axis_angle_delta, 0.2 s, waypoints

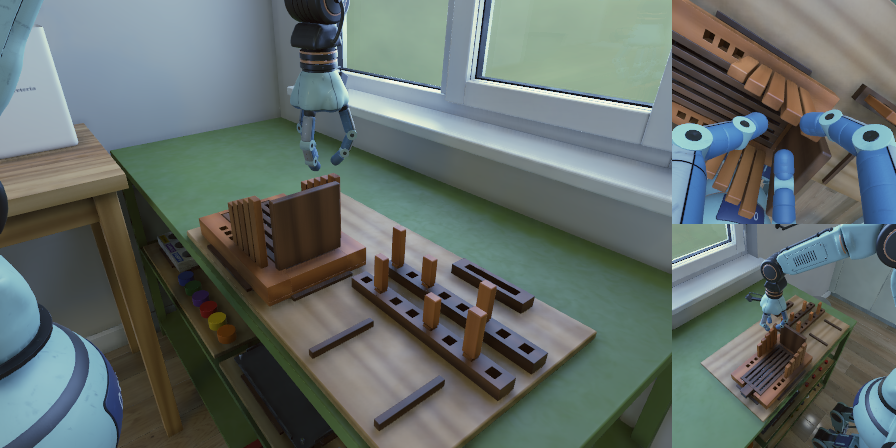R 474 102 203, 0 3 -100, 2 -100 -3, 32, tips 0 -24 146, 21 12 146, -20 12 146. Base. Camera 72 -510 466, 51 72 -47, 81 -58 -2

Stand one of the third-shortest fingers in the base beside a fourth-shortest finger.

position: -0.4 -5.3 0.3; rotation: -0.70 0.19 -0.69 0.7; gripper: 3.1; thumb: 0.0 0.0 0.0; index: 0.1 0.0 0.0; middle: -0.1 0.0 0.0
